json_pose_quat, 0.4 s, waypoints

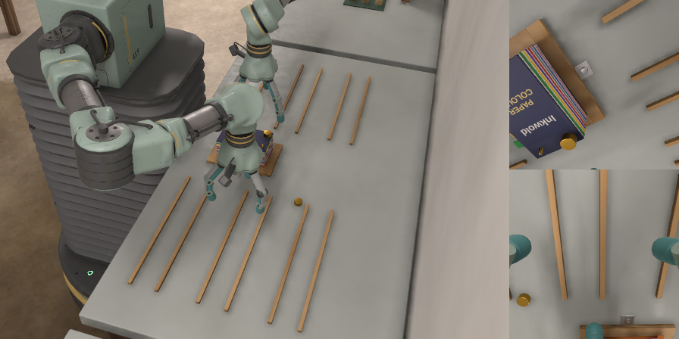R 436 -262 99, 0 0 -100, -85 52 0, 106, tips 0 -64 147, 52 30 147, -52 30 147. L 387 43 110, 1 0 -100, 0 100 0, 142, tips 0 83 146, 71 -41 147, -71 -41 147. Base. Camera 690 -1065 968, -19 70 -69, 96 29 2
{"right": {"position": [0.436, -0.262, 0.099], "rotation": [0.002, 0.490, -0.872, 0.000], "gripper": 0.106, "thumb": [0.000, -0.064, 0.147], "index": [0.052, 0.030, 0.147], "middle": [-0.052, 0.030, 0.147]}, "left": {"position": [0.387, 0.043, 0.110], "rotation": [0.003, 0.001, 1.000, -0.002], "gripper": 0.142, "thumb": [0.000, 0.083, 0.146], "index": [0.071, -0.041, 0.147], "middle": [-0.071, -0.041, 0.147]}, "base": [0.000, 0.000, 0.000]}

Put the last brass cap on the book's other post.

{"right": {"position": [0.472, -0.231, 0.078], "rotation": [-0.001, 0.866, -0.499, -0.001], "gripper": 0.075, "thumb": [0.000, -0.051, 0.146], "index": [0.036, 0.020, 0.143], "middle": [-0.036, 0.020, 0.143]}, "left": {"position": [0.397, 0.158, 0.118], "rotation": [0.002, 0.001, 1.000, 0.001], "thumb": [0.000, 0.082, 0.146]}}
